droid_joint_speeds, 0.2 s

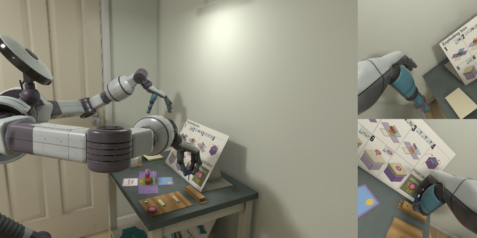R joints 127 50 -100 107 54 -63 59, 815 -191 906, 6 -8 -99, 99 13 5, 14, tips 21 39 153, 34 73 155, 9 72 154. L joints 107 54 -46 95 62 -89 30, 834 370 1097, 0 0 -100, -100 0 0, 119, tips 22 14 152, 30 -130 154, 6 -130 154. Torso joints 354. Base. Camera 351 -1244 1400, 35 91 -21, 93 -36 2

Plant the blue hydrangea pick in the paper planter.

[0.00, -0.07, 0.07, 0.37, -0.18, -0.48, 0.60, 1.00, 0.000, 0.000, 0.000, 0.000, 0.000, 0.000, 0.000, 0.000, 0.000, 0.01, 0.00, 0.00, -0.01, 0.00, 0.00, 0.00, 0.00, 0.000, 0.000, 0.000, 0.000, 0.000, 0.000, 0.000, 0.000, 0.000, -0.002, 0.000, 0.000, 0.00]
